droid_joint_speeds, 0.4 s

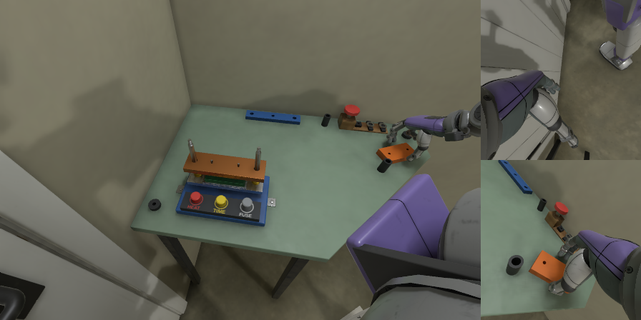R joints 151 128 -123 78 87 -48 -29, 230 -687 835, 0 0 -100, 94 -35 0, 60, tips 15 10 125, 23 85 125, 6 85 125, -10 40 65. L joints 2 14 -7 38 -1 -15 10, -35 331 403, -62 17 -76, -78 -7 62, 96, tips 15 12 123, 21 -106 124, 4 -106 125, -13 -107 122. Torso joints 429. Base. Head -36 50. Camera 149 -45 1307, 52 -38 -77, -59 -81 0

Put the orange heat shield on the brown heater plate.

[0.07, 0.00, -0.12, -0.07, 0.02, 0.07, -0.07, 0.31, 0.000, -0.010, 0.000, 0.000, 0.007, 0.000, 0.000, 0.007, 0.001, 0.000, 0.000, 0.000, 0.00, 0.00, 0.00, 0.00, 0.00, 0.00, 0.00, 0.00, 0.000, 0.000, 0.000, 0.000, 0.000, 0.000, 0.000, 0.000, 0.000, 0.000, 0.000, 0.000, 0.000, 0.000, 0.000, 0.000, 0.00, 0.00]
